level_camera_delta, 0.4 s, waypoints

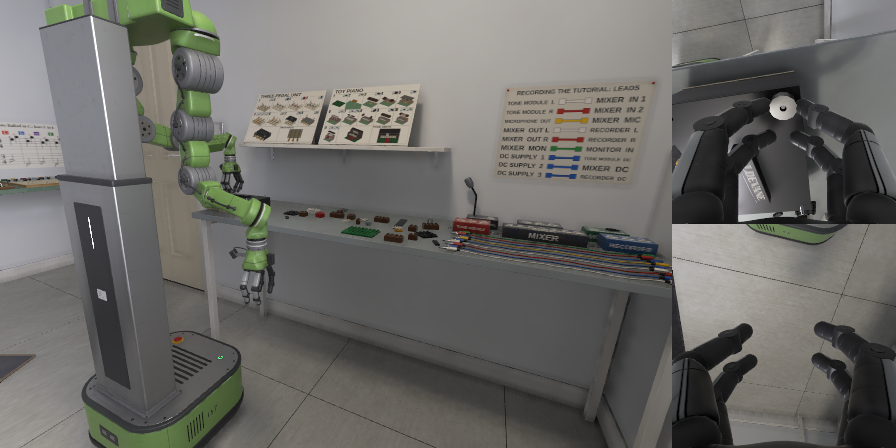R -228 447 878, 0 100 0, 23 0 97, 60, tips 18 -38 147, 18 38 147, -18 38 147, -18 -38 147. L -542 240 1650, 5 100 -4, 60 0 80, 22, tips 19 18 147, 18 -20 147, -18 -16 145, -18 14 145. Base. Camera 1107, 1 24 97, 100 -2 0

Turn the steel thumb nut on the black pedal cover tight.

R500500500500500500500t500500500i500500500m500500500r500500500 L487499493500604500483t500489496i501518493m500511495r500489495 B500500500
